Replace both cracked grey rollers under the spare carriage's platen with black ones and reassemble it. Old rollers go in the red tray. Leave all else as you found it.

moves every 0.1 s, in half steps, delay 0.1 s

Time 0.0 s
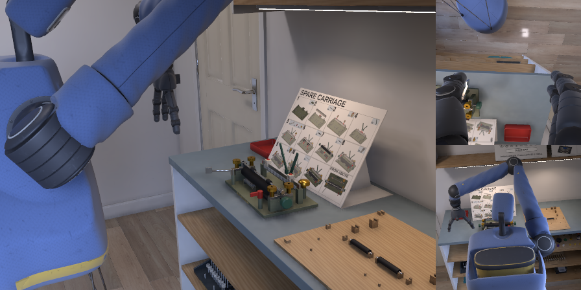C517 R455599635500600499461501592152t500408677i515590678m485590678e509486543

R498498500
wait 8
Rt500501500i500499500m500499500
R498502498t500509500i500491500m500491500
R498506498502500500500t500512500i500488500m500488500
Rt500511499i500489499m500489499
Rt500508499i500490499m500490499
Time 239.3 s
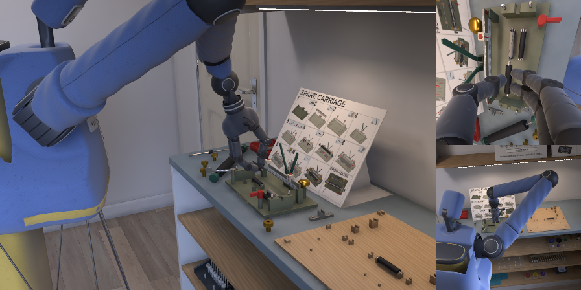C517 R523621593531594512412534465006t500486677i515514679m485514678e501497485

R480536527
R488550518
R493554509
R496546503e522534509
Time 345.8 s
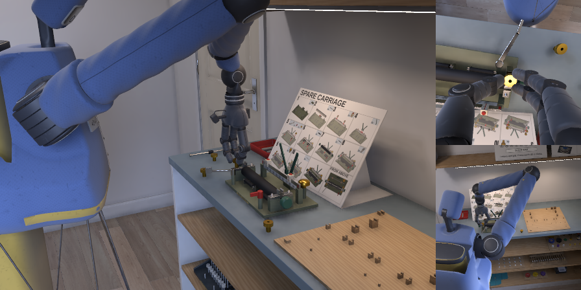C517 R510626616500600500471500596013t500482676i515517678m485518678e514500514

R496498503500600500500t500509497e507516495
R496496503500598500500
R496496503500598500500t500507497i500496498m500494498
R496498503500598500500t500503499i500498499m500498499e507518493
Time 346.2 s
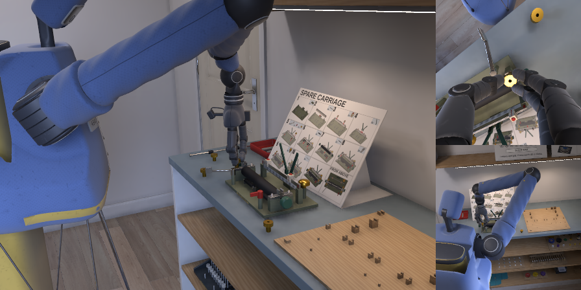C517 R509626616500600500541500591013t500481676i515516678m485518678e515504513

R496498503500598502500t500499500i500501500m500501500
R498496502500578502500t500498500i500502500m500502500
R498498502500540500500t500497500i500504500m500503500
Rt500497500m500503500
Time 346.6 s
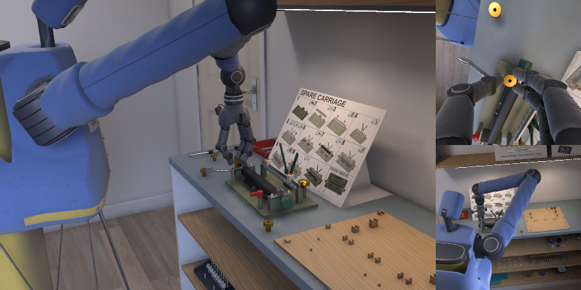C517 R509626617500600500581500558018t500479677i515519678m485520678e517507513

Ri500503500
Ri500503500
R498496500500478500500t500499500m500501500e496494499
R500494500500442500500
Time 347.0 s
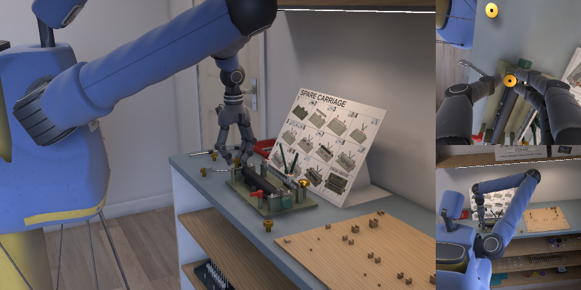C517 R509626617500600500581500559023t500477677i515522678m485522678e517507513

R500492500500414500500t500499500m500501500e492486499
R500494500500402498500e492484499
R500494500500400498500
R498494502500400500500e494488501
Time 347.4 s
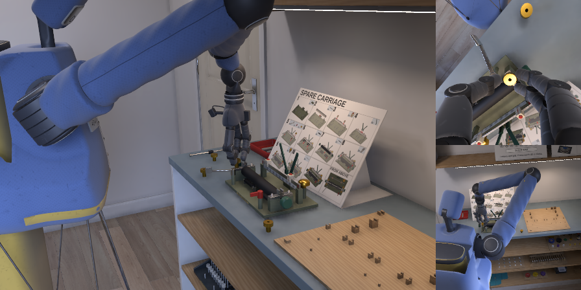C517 R510625616500600500532500595024t500476677i515523678m485523678e515503513

R500496502500400500500
R500498502500402498500e492486503
R500500502500402498500
R499498504500402498500e493486505
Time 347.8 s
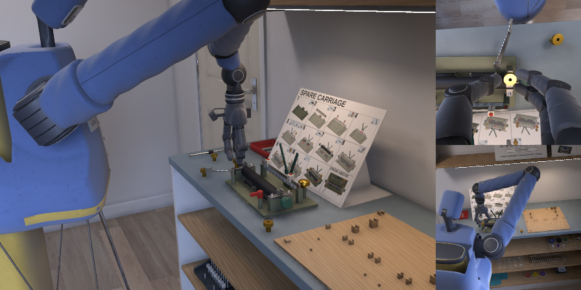C517 R510625616500600500462500592025t500476677i515523678m485523678e513500514

R500496502500402498500
R498496502500400498500e493484505
R499498504500400500500
R499498504500402500500e493486507
